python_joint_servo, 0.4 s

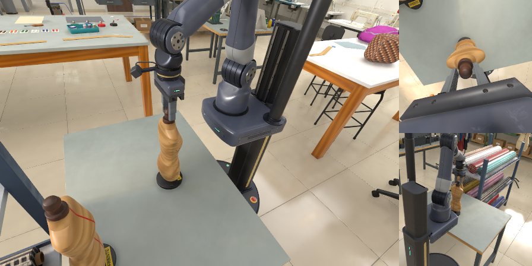R joints -19 17 102 0 61 -164, 398 114 1081, 0 0 -100, 5 -100 0, 38. Torso joints 580. Base. Camera 576 607 1448, -40 -65 -65, -89 45 9
arm.servo_j([-0.324, 0.293, 1.780, -0.002, 1.070, -2.866])
arm.gripper.move(0.038)
torso.move(0.580)
base.move(0.000, 0.000, 0.000)

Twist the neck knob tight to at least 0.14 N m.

arm.servo_j([-0.324, 0.294, 1.781, -0.002, 1.070, -2.526])
arm.gripper.move(0.000)
